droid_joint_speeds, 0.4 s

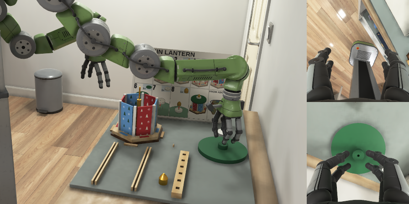R joints 23 39 15 40 142 115 39, 606 -417 73, -1 0 -100, 17 99 0, 38, tips 18 -27 147, 18 27 146, -18 27 146, -18 -27 146. L joints -6 -50 72 90 121 147 -132, 346 170 124, 0 0 -100, 20 -98 0, 126, tips 18 74 147, 18 -74 147, -18 -74 147, -18 74 147. Torso joints 738. Base. Camera -225 -1285 657, 48 79 -37, 87 -49 7

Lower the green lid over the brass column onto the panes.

[0.00, 0.02, -0.05, -0.02, 0.04, -0.08, 0.04, 0.70, 0.000, 0.000, 0.000, 0.000, 0.000, 0.000, 0.000, 0.000, 0.000, 0.000, 0.000, 0.000, 0.00, 0.00, 0.00, 0.00, 0.00, 0.00, 0.00, 0.00, 0.000, 0.000, 0.000, 0.000, 0.000, 0.000, 0.000, 0.000, 0.000, 0.000, 0.000, 0.000, 0.000, 0.000, 0.000, 0.000]
